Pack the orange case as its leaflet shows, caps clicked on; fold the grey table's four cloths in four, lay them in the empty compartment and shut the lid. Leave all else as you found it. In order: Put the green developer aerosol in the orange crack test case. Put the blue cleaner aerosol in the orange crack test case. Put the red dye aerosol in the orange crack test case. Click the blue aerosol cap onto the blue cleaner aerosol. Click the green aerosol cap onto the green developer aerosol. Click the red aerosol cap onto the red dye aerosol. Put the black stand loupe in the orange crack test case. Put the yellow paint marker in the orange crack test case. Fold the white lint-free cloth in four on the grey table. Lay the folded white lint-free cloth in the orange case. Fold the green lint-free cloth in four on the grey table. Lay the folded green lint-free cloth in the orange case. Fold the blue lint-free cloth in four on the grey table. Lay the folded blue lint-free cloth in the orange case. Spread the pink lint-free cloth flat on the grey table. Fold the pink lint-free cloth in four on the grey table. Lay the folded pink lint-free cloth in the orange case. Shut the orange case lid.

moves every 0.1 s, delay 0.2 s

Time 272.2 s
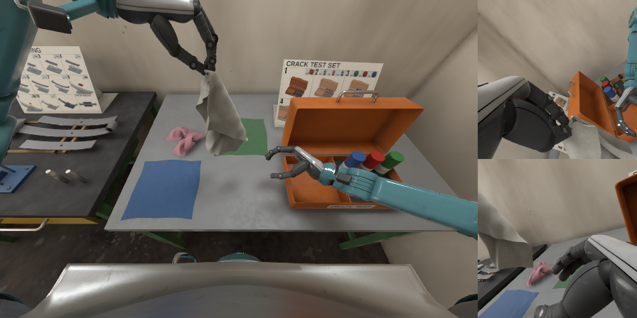C554 R524600317406534491486489598050t515515624i521579625m504579625e625566253 L482533329535593511411537473000t518457623i522443625m504447624e394541292 E500554

R500501502499501502500 L499496503499514501500
R500501502499502502500 L499496502500514501500
R500501501499502501500 L500496502500513501500
R500500501499501500500 L500496502499512501500
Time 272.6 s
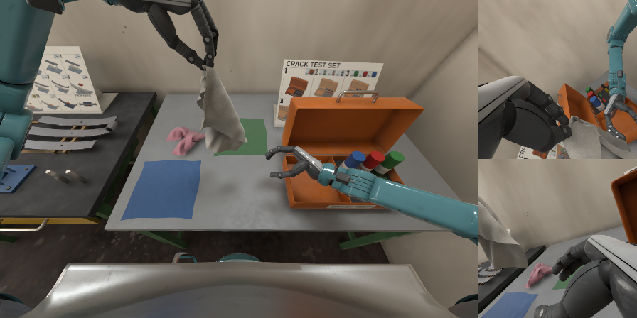C554 R524600317406532493489490599050t515515624i521579625m504579625e624567253 L482532330535594504407535491000t518457623i522443625m504447624e399541295 E500554

R500501501499501500500 L500497502499509501500
L500498502500507501500
hold
L500500500500501500500
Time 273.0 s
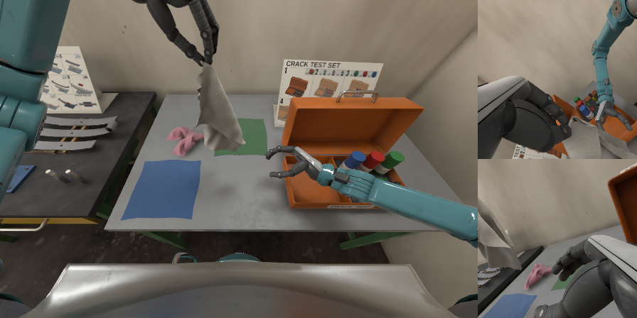C554 R524600318405531494491491599050t515515624i521579625m504579625e624568252 L482530330534594497406534506000t518457623i522443625m504447624e404539298 E500554

L500500500
hold
hold
hold
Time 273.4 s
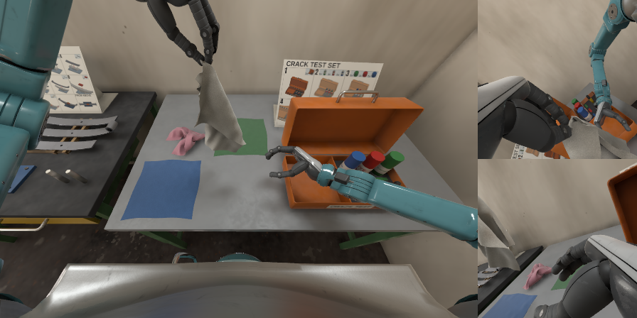C554 R524600318405531494491491599050t515515624i521579625m504579625e624569252 L482530331534594497406534508000t518457623i522443625m504447624e405539299 E500554

hold
hold
hold
R497499503500499503500
R493497506500497506500
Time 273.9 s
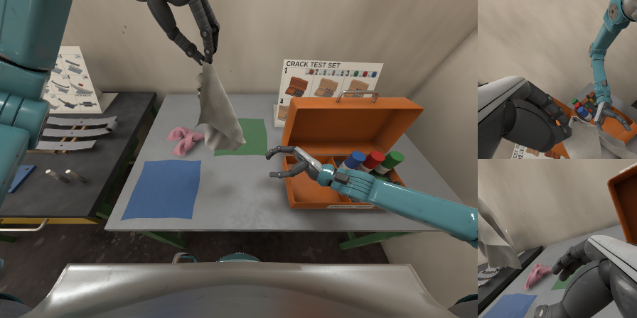C554 R524600318405531494491491599050t515515624i521579625m504579625e624569252 L482530331534594497406534508000t518457623i522443625m504447624e405539299 E500554

R489495510500495509500
R487494513500493511500
R485494515501492512500
R483494516501492513500
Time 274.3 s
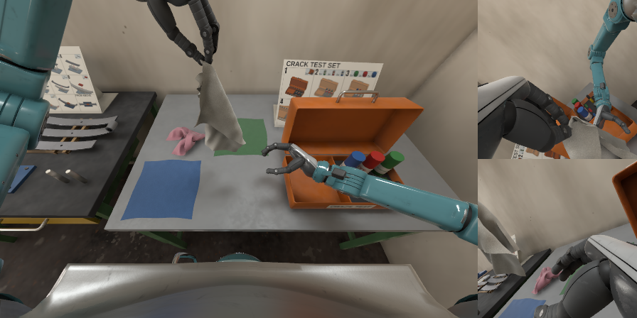C554 R520598321403522489487490599050t515515624i521579625m504579625e622570256 L482530331534594497406534508000t518457623i522443625m504447624e405539299 E500554

R482493516500492513500
R482493515500492513500
R482494512501493512500
R482495508501494510500
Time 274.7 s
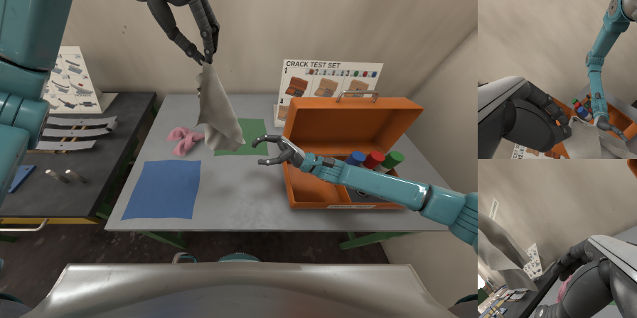C554 R513595327403504477477486596050t515515624i521579625m504579625e614573267 L482530331534594497406534508000t518457623i522443625m504447624e405539299 E500554

R483495504500496506500
R483496500
R484497497
R485497496
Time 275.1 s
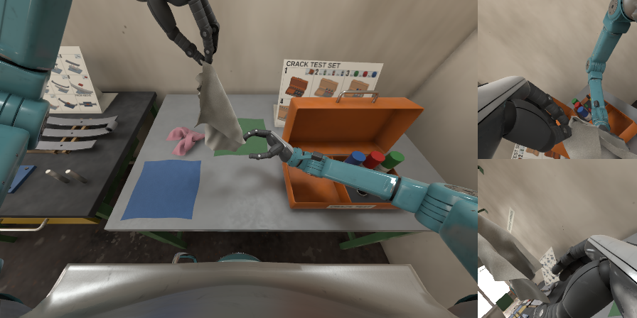C554 R506592329405492469471482594050t515515624i521579625m504579625e605577275 L482530331534594497406534508000t518457623i522443625m504447624e405539299 E500554

R486497496
R487498496
R490498496
R492499497
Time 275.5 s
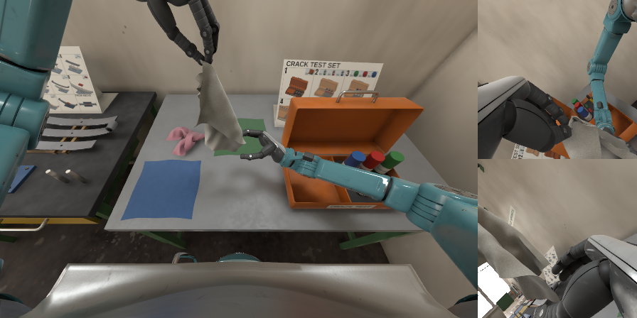C554 R500591328405492470471482594050t515515624i521579625m504579625e602579276 L482530331534594497406534508000t518457623i522443625m504447624e405539299 E500554

hold
hold
hold
hold
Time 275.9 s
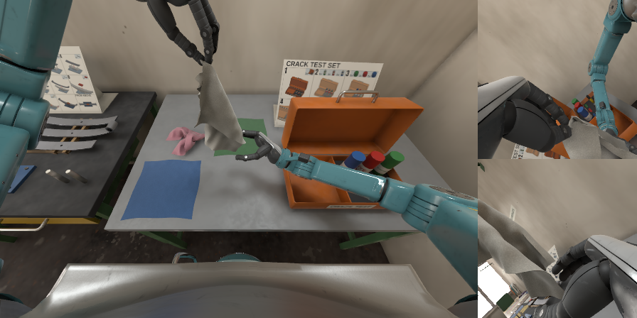C554 R497591327405492470471482594050t515515624i521579625m504579625e601580276 L482530331534594497406534508000t518457623i522443625m504447624e405539299 E500554

hold
Rt500506500i500495500m500495500
hold
Ri500495500m500495500
Rt500504500i500495500m500496500
Rt500504500i500495500m500496500
Ri500495500m500496500
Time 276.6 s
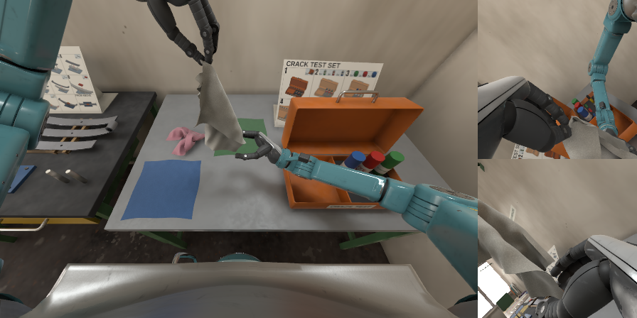C554 R497591327405492470471482594039t515520624i521574625m504574625e601580276 L482530331534594497406534508000t518457623i522443625m504447624e405539299 E500554

Rt500504500i500495500m500496500
Rt500504500i500495500m500496500
Rt500504500i500495500m500496500
Rt500504500i500495500m500496500
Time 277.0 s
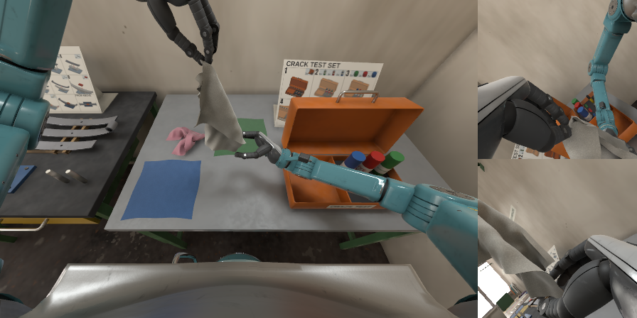C554 R497591327405492470471482594029t515524624i521568625m504569625e601580276 L482530331534594497406534508000t518457623i522443625m504447624e405539299 E500554

Rt500504500i500495500m500496500
Rt500504500i500495500m500496500
Rt499504500i500495500m500496500
Rt499504500i500494500m500496500
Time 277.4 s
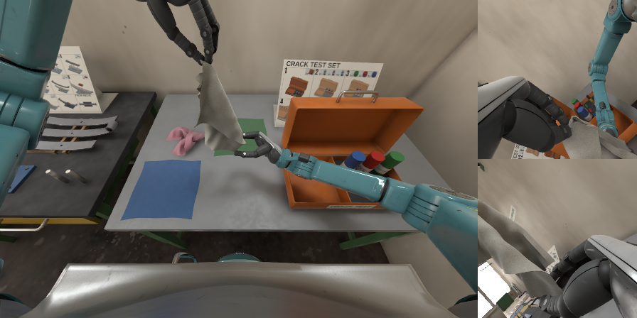C554 R497591327405492470471482594019t516529624i521561626m504564625e601580276 L482530331534594497406534508000t518457623i522443625m504447624e405539299 E500554

Rt500504500i500494500m500495500
Rt500505500i500494500m500495500
Rt500505500i500494499m500495500
Rt500505500i500494499m500495500
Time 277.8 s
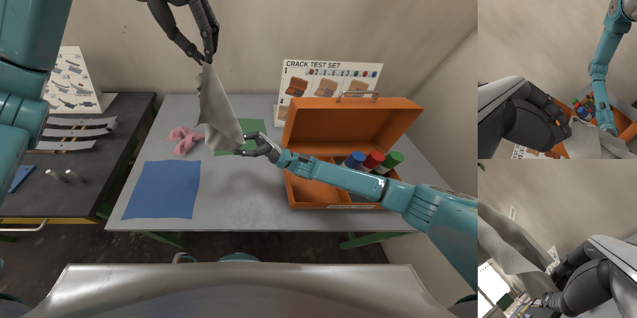C554 R497591327405492470471482594008t515534624i521555626m504558625e601580276 L482530331534594497406534508000t518457623i522443625m504447624e405539299 E500554

Rt500505500i500495499m500495500
Rt500505500m500495500
Rt500507500i500496499m500495500
Rt500504499m500494500
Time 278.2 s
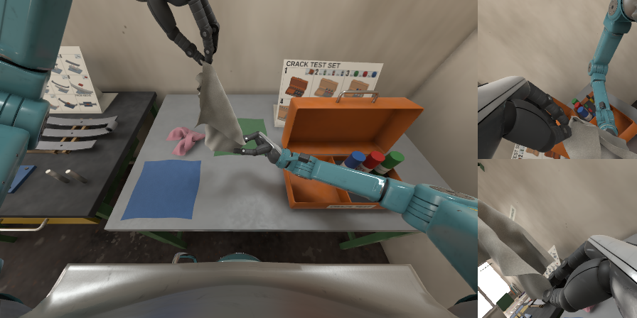C554 R497591327405492470471482594000t515537625i521551626m504553626e601580276 L482530331534594497406534508000t518457623i522443625m504447624e405539299 E500554

Rt500509497i499494498m500497498
Rt501517494i498489496m500495497
Rt502524491i498485493m500495496
Rt503525490i498484493
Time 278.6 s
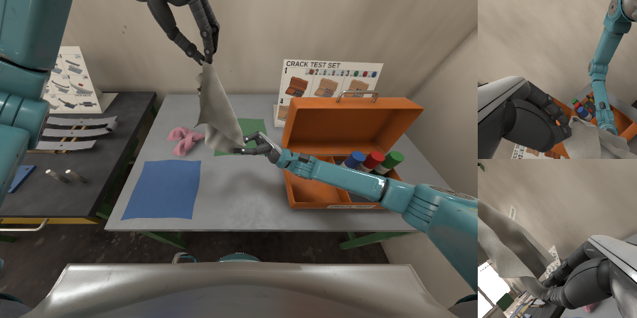C554 R497591327405492470471482594000t515538626i521550626m504549626e601580276 L482530331534594497406534508000t518457623i522443625m504447624e405539299 E500554

hold
Rm501494497
hold
hold
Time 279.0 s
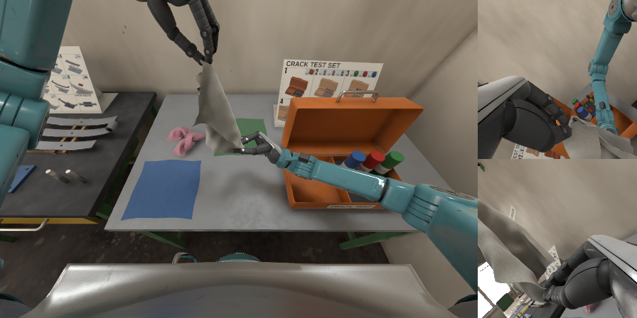C554 R497591327405492470472482594000t514539625i521549625m504549625e601580276 L482530331534594497406534508000t518457623i522443625m504447624e405539299 E500554

hold
hold
hold
hold
hold
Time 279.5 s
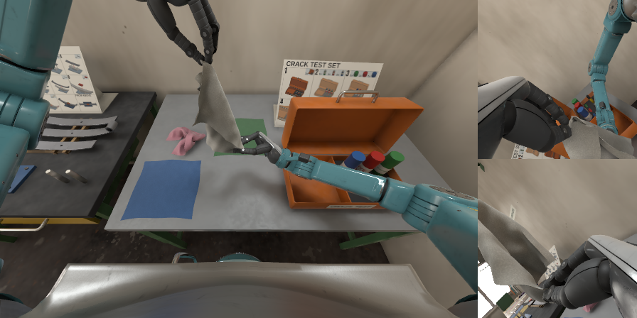C554 R497591327405492470471482594000t514539625i522548625m504549625e601580276 L482530331534594497406534508000t518457623i522443625m504447624e405539299 E500554

hold
hold
hold
hold
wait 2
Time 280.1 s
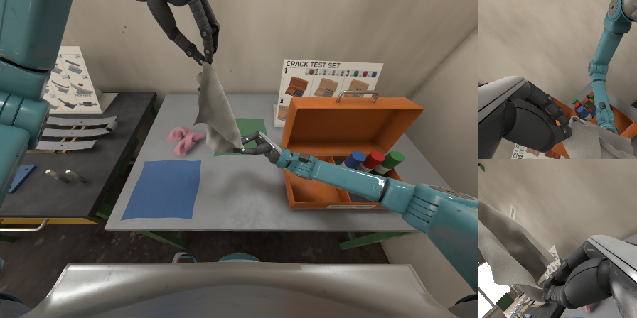C554 R497591327405492470471482594000t514539625i522548625m504549625e601580276 L482530331534594497406534508000t518457623i522443625m504447624e405539299 E500554

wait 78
R501496500501501498500 L499503499500498500500
R503492500501502495500 L497506499500496500500
R505488500502503492500 L495509499500494501500
R507485500503504489500 L494510499500493501500
R508482501503504487500 L494512498500492501500
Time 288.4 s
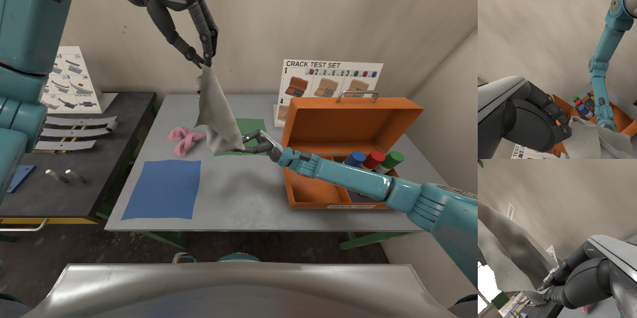C554 R498589327404497472472483595000t514539625i522548625m504549625e603578275 L481532330534594498406534504000t518457623i522443625m504447624e404540298 E500554

R508481501503504487500 L494514498499492501500
R507481500503504487500 L493514498499491501500
R507481500504505486500 L493514498500491501500
R507479500504505486500 L493514498500491501500e483504487
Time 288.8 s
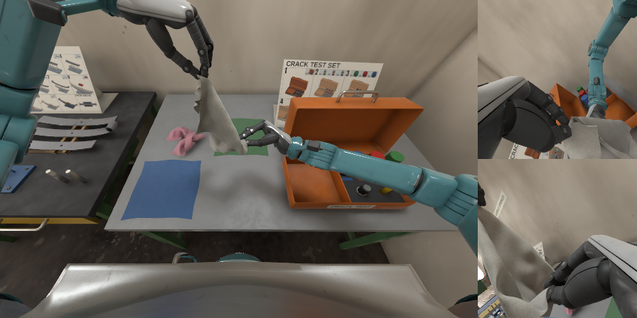C554 R501582327404516478475483595000t514539625i522549625m504549625e610570275 L478537330532595501406532493000t518457623i522443625m504447624e399543295 E500554

R507479500503504486500 L493515498499491501500
R507479500503504487500 L493514498500491501500
R507480500504504487500 L493514498500491501500
R506481499505504487500 L493514497500491501500
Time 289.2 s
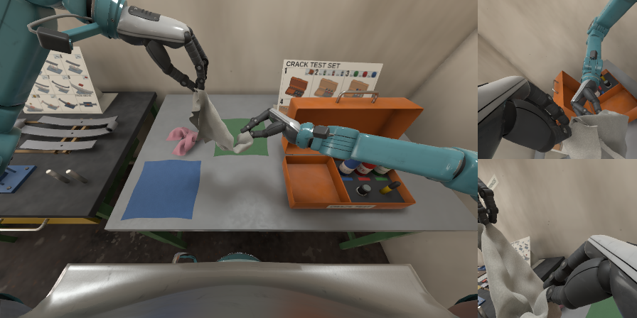C554 R504574328408536486478483596000t514539625i522549625m504549625e616557277 L475543329530595505407531480000t518457623i522443625m504447624e392546290 E500554

R504482499506504487500 L493514498500491501500
R504482499506504487500e501469504 L493514498499491501500
R504482499506505487500e500468504 L493514498499491501500
R504481499506505487500e499471503 L493514498500491501500
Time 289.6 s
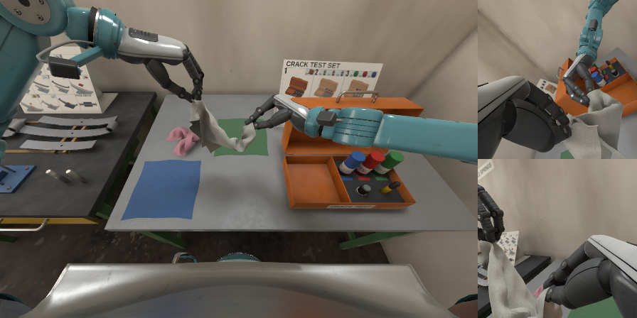C554 R507567328415553495481479596000t514539625i522549625m504549625e618544278 L472549328528596509410530468000t518457623i522443625m504447624e387548285 E500554

R504481499506504487500 L493514498500491501500
R504481499506504486500 L494514498500491501500
R503481499506504486500 L493514498500491501500
R503481499505504487500 L493514498500491501500
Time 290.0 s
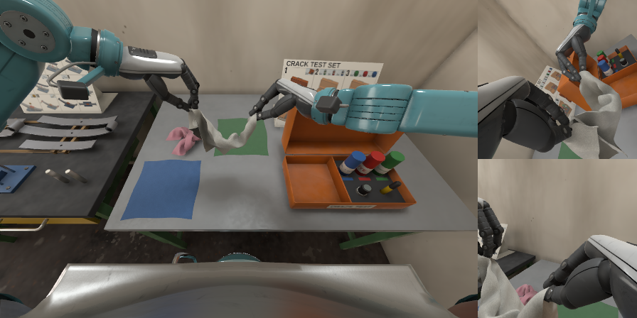C554 R509559328427568506483474595000t514539625i522549625m504549625e618531279 L469555328525596512415528456000t518457623i522443625m504447624e382549280 E500554

R503481499505504487500 L493514498499491501500
R503482498506504488500 L494513499499491501500t501479490
R503484499505504489500 L495512499500492501500
R502488499504503491500 L495510499500494501500
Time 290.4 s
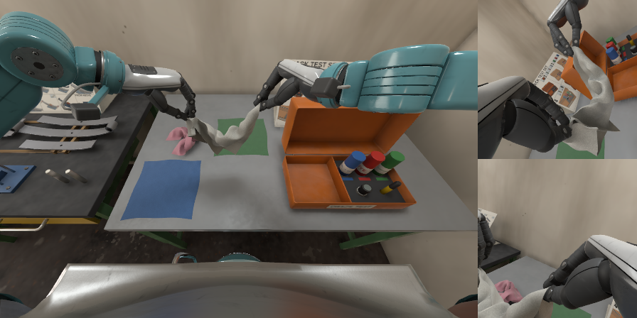C554 R511552328442580516484469594000t514539625i522549625m504549625e615521280 L466561327522596515421527445000t518457623i522443625m504447624e379550275 E500554

R502491499503502493500 L496507499500495501500
R501495499 L498504499
R500498500
hold
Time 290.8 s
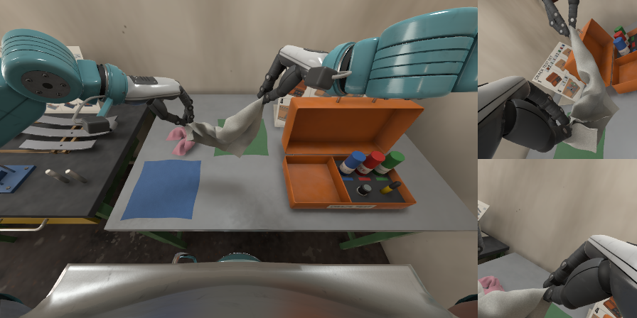C554 R513547328453585523484466593000t514539625i522549625m504549625e612514281 L465565327520597517426526438000t518457623i522443625m504447624e377551273 E500554

hold
hold
hold
hold
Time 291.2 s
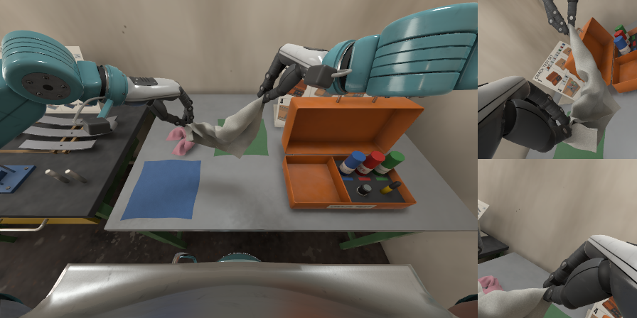C554 R512547328453585523483466593000t514539625i522549625m504549625e612513281 L464565326520597517426526438000t518457623i522443625m504447624e377551272 E500554

hold
hold
hold
hold
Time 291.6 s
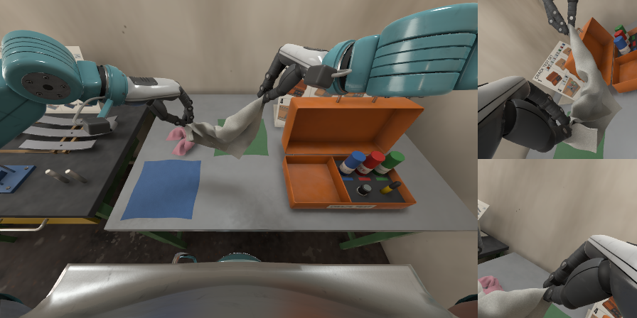C554 R512547328453585523483466593000t514539625i522549625m504549625e612513281 L464565326520597517426526438000t518457623i522443625m504447624e377551272 E500554

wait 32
R500499500
R500498501500501499500 Lt500486493i498512495m500502498
R500497501501501498500 Lt498505500i499496499m500489501
R499497501 L499499500t498524502i499482500m500479501
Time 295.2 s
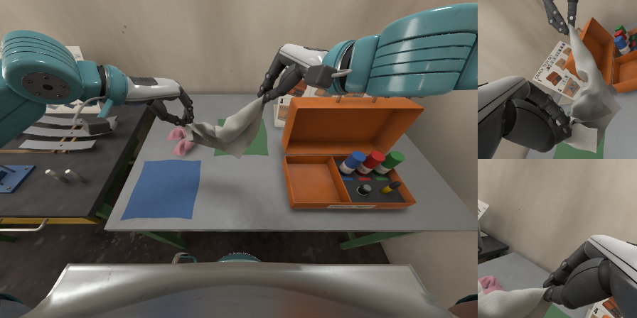C554 R512547328453585523484466593000t514539625i522549625m504549625e612513281 L464565326520597517426526438000t518457623i522443625m504447624e377551272 E500554

R499497501501501498500 L498499500t498529502i500478500m500476501
R500496502t503523491
R500496502501501498500e497493500 L499500500i500492500m500493500
R500496501501501498500e497491499 L498500500t500503500
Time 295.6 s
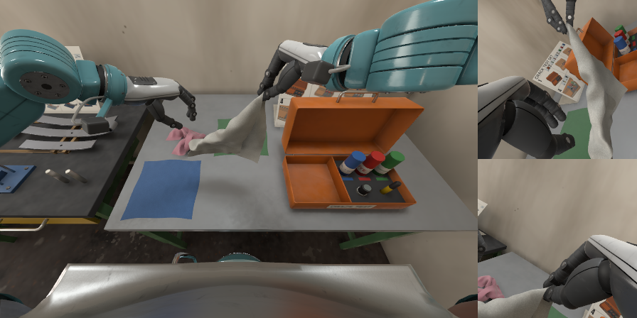C554 R512546328455586524484465592000t514540625i522549625m504549625e611512282 L464564326520597517426526438032t516475625i521428625m504428625e377551272 E500554

R500496501500501498500e495492500 L497500500498499498500
R500496501500501498500 L496501500496498496500
R499496502501500497500 L494503500493496494500
R499496501501500497500 L493505499490494492500
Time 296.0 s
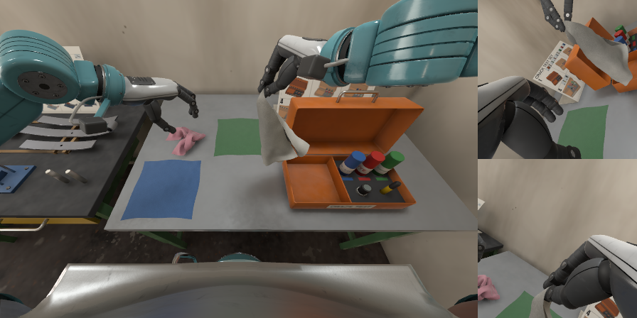C554 R512545329458587526484465592000t514540625i522549625m504549625e609509282 L463565326520597516427526437050t515486624i521420625m504421625e376551271 E500554

R500496501501501498500 L491505499489493491500
R500496501501501498500 L491506499489494490500
R500496502500501498500 L491506499489494491500
R499496502500501498500 L491506499489493491500
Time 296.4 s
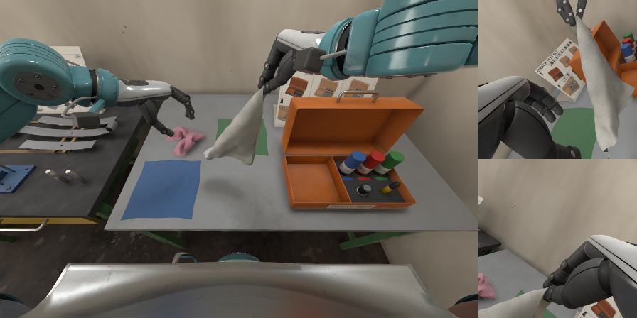C554 R512543329461588527484464592000t514540625i522549625m504549625e608507282 L461566326530595505434525429050t515486625i521420625m504421625e374551267 E500554

R499496501501501498500 L491506499489493491500
R500496501501501498500 L492507498489494490500
R500496501501501498500 L494508498490494489500
R500496501501501498500 L497511498491494489500
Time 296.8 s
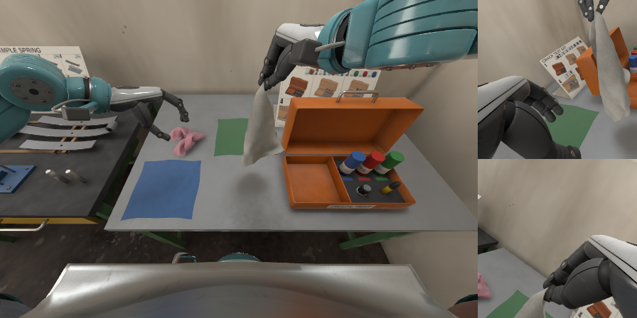C554 R512541330464589528484464592000t514540625i522549625m504549625e606505282 L457569325543590494445521419050t515486625i521420625m504421625e371551262 E500554

R500496501501501498500 L501514498493494488500
R499496502500501498500 L505516498494493487500
R499496502500501498500 L506517497494493487500
R500496501501501498500 L506517497494494487500
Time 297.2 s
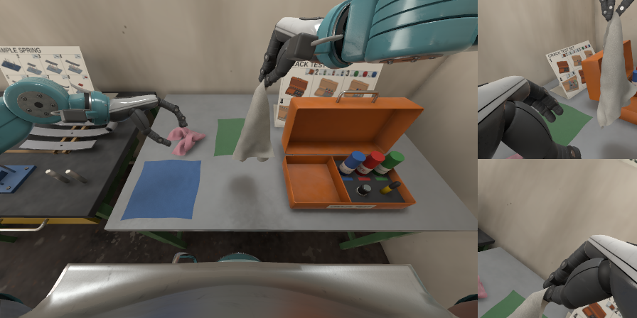C554 R512540331467589530484463592000t514540625i522549625m504549625e605503283 L457573324558580487455518412050t515486625i521420625m504421625e369552256 E500554

R500496501501501498500 L506518497494494487500
R500496501501500498500 L506518497494493487500
R499496502500500498500 L507518497494493486500
R499496502500501498500 L507517497494494486500
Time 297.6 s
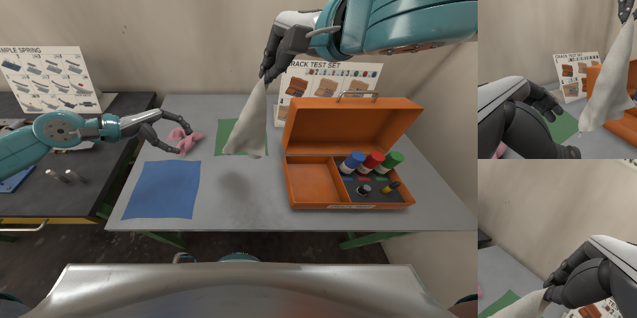C554 R512538331470590531484463592000t514540625i522549625m504549625e604502283 L460579323574566487468517407050t515486625i521420625m504421625e369555252 E500554

R499496501501501498500 L507517497494494487500
R500496501501501498500 L507517497494494487500
R500496501501501498500 L506517497495494488500
R500497501501501498500 L505515497495494489500
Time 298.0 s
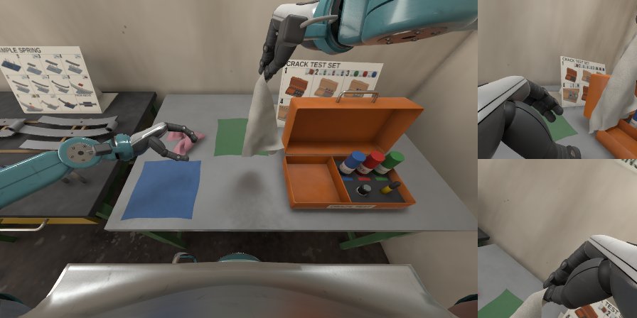C554 R512536332473591532484463591000t514540625i522549625m504549625e602500283 L463586321586549489480514403050t515486625i521420625m504421625e370561249 E500554

R500498501 L505512498496495491500
R500498501500500499500 L504509499497497493500
R500499501500500499500 L502505499
L500502499499499499500
